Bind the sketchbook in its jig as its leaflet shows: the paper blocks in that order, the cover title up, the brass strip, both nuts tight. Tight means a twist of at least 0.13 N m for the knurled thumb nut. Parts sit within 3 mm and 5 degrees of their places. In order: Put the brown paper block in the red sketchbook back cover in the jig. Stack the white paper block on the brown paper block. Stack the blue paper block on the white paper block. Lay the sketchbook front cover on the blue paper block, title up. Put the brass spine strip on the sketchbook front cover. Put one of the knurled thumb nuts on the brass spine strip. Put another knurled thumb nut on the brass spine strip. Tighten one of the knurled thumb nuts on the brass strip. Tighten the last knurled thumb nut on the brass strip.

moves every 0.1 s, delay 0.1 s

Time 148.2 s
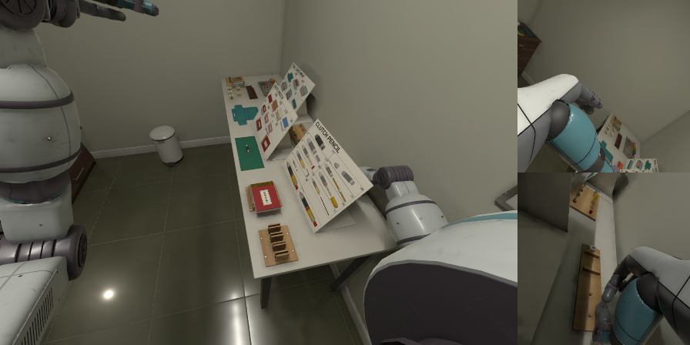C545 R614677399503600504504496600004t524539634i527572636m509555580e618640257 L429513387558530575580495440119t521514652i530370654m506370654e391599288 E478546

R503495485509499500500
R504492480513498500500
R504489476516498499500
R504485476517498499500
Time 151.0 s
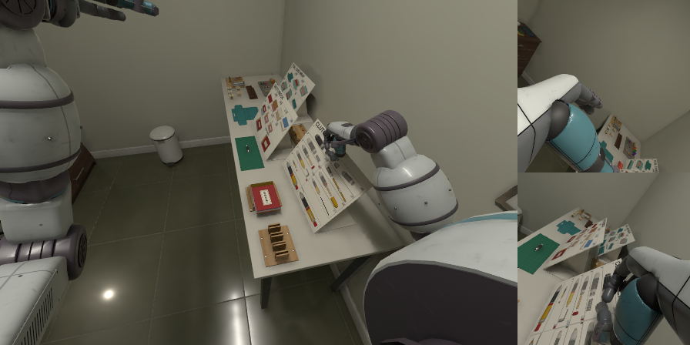C545 R561615390499598520490480598004t524539634i527572636m509555580e622632279 L429513387558531576580495440119t521514652i530370654m506370654e391599288 E478546

R455521506494499500500
R455521506494499500500
R456522506494499500500
R457522506494500500500
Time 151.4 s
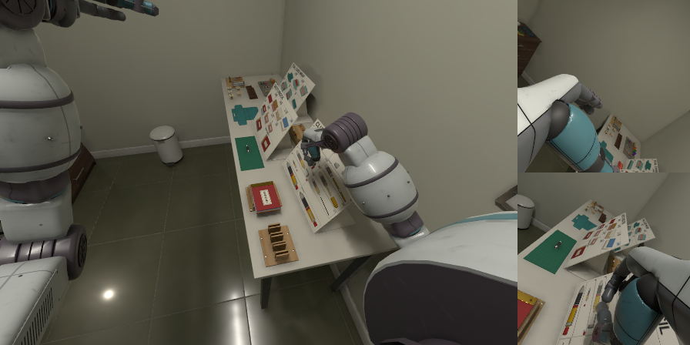C545 R543624392499599511489489599004t524539634i527572636m509555580e612634289 L429513387558531576580495440119t521514652i530370654m506370654e391599288 E478546

R462525506495500500500
R467528506496500500500
R476533507497501500500
R482536508
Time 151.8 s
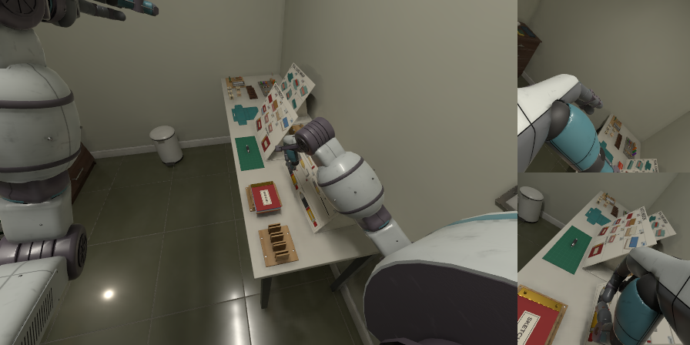C545 R527635394500600503489497599004t524539634i527572636m509555580e601638295 L429513387558531576580495440119t521514652i530370654m506370654e392599288 E478546

R486539508499502500500
R488540508
R489537508500502501500
R490534507
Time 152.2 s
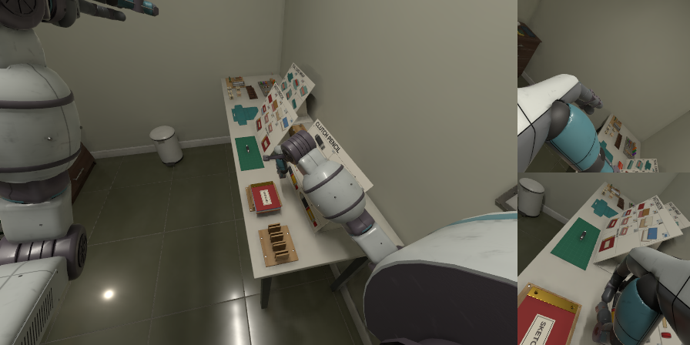C545 R520652398500600500491500600004t524539634i527572636m509555580e593643293 L429513387558531576580495440119t521514652i530370654m506370654e391599288 E478546

R492526506500501500500
R495518504500501500500
R498509503
hold
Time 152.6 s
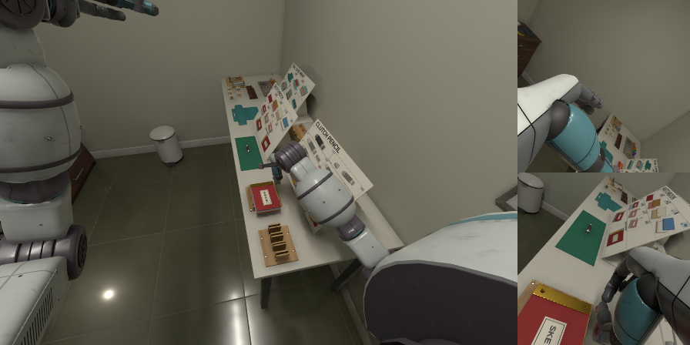C545 R517661400500600500493500600004t524539634i527572636m509555580e590645291 L429513387558530576580495440119t521514652i530370654m506370654e392599288 E478546

hold
hold
R497502500
R494505501
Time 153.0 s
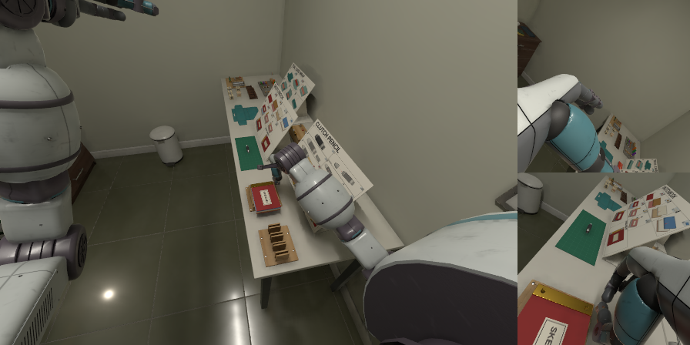C545 R517662400500600500493500600004t524539634i527572636m509555580e590645291 L429513387558530576580495440119t521514652i530370654m506370654e391599288 E478546

R491508502
R490509503
R492509502
R496508501500500501500
